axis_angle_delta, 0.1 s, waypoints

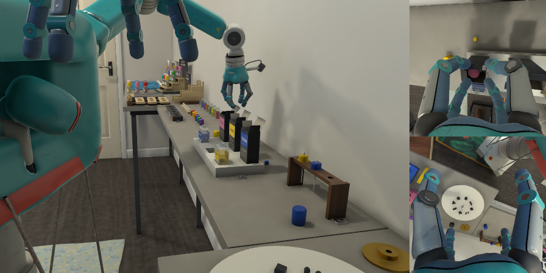R 295 -141 324, 0 0 -100, 0 100 0, 126, tips 0 -73 123, 72 0 123, 0 72 123, -72 0 123. L 370 656 159, 6 23 -97, 91 -41 -4, 34, tips 0 24 123, 24 0 123, 0 -24 123, -24 0 123. Base. Camera 424 -423 321, -14 96 -25, 99 15 1

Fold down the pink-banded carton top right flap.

right position: 0.0 0.0 0.0; rotation: -0.33 -0.86 0.38 0.1
left position: 0.3 -1.0 -0.2; rotation: 0.94 0.35 0.04 9.1; gripper: 3.4; thumb: 0.0 0.0 0.0; index: 0.0 0.0 0.0; middle: 0.0 0.1 0.0; ring: 0.0 0.0 0.1
base: 0.0 0.0 0.0
